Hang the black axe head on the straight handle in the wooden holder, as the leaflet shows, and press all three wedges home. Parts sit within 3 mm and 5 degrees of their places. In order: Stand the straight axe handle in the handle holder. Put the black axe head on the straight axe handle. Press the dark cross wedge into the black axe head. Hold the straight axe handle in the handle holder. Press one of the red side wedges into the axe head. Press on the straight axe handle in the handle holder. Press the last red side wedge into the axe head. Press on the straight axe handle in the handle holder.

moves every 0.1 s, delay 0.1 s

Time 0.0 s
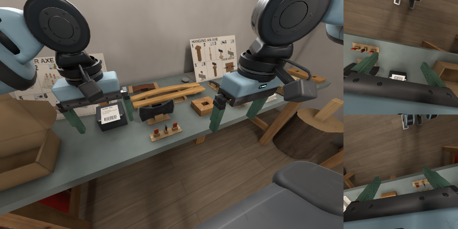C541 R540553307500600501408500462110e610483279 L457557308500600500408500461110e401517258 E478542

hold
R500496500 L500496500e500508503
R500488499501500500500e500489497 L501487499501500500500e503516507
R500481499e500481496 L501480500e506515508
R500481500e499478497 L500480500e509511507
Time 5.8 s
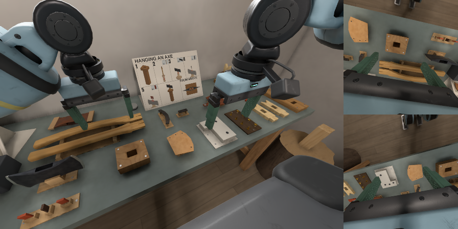C542 R540555310500600501407500464110e609483280 L457559313500600500407500463110e404536268 E479542

E584515
E606520
E611521
E595518
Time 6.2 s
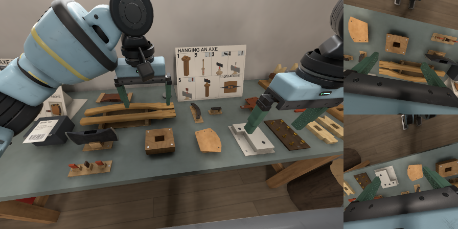C546 R568553289500600501400500503110e621482235 L494557325500600500400500502110e427534303 E502546

E563511
hold
hold
hold
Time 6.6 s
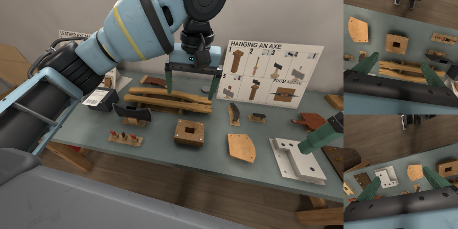C548 R579552274500600501403500524110e619481210 L514557325500600500403500523110e445534318 E514548

hold
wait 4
R502499501501502501500
R506497502501504502500
R509496502501505503500
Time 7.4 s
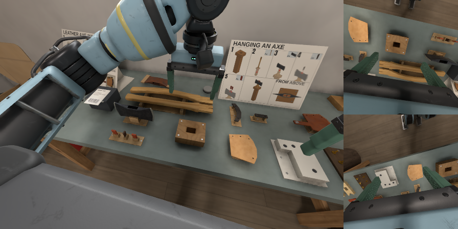C548 R580552274499600502404499526110e620482209 L514557324500600500403500524110e445533318 E515548

R512495503502507503500
R515494504503509504500
R518494503503511506500
R522494503504512507500
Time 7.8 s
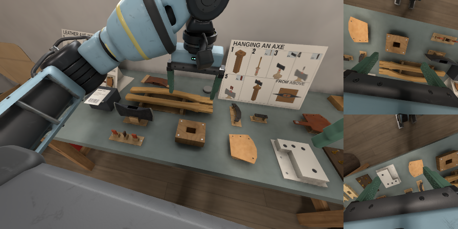C548 R586550276494600505407492537110e624486203 L514557324500600500403500524110e445533318 E515548

R524494503504514508500e512518481
R526496503503515510500e512519481
R528497502503515511500
R529500502503516512500
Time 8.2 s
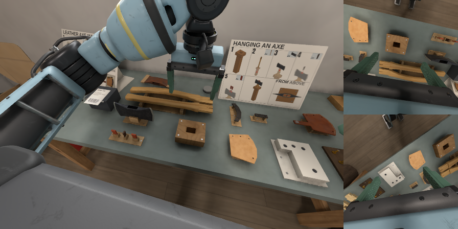C548 R597547277481597513420477555110e630496195 L514556324500600500403500524110e445533318 E515548

R529504501502517514500
R529507501501516515500
R527511502501515516500
R525516503500515517500
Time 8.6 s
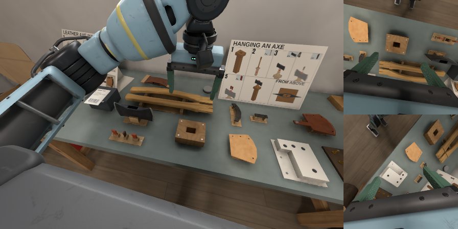C548 R609549278465591522442460571110e637513189 L514557324500600500403500524110e445534318 E515548

R521520505499514519500
R516524508497512519500e509543501
R511528510496510519500e508546509
R505531514495508520500e507549514
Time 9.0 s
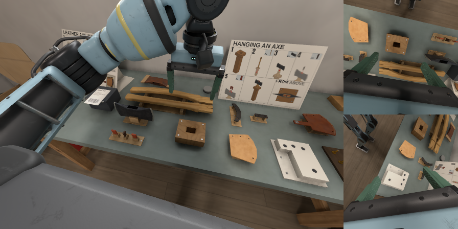C548 R618559280445578529471450581110e641533190 L514556324500600500403500524110e445533318 E515548

R497532518494506520500
R490533522493504518500e501544526
R485532527493504517500e498542530
R481528534493504516500e495539535
